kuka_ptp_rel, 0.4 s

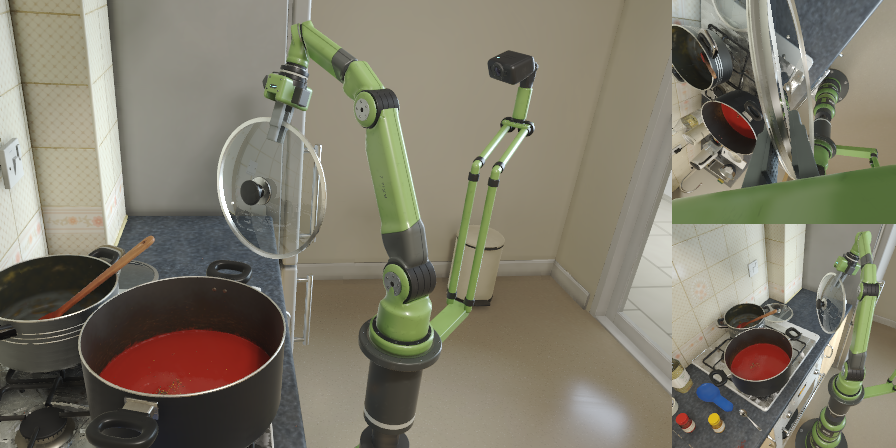R joints 18 22 54 -33 141 -67, 384 -37 365, 0 37 -93, 1 -93 -37, 14. Camera -407 882 745, 50 -75 -42, -81 -58 7

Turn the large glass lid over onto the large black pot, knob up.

PTP_REL {A1 5.61, A2 -2.84, A3 -0.65, A4 10.79, A5 5.14, A6 6.29}
GRIP(0.4)
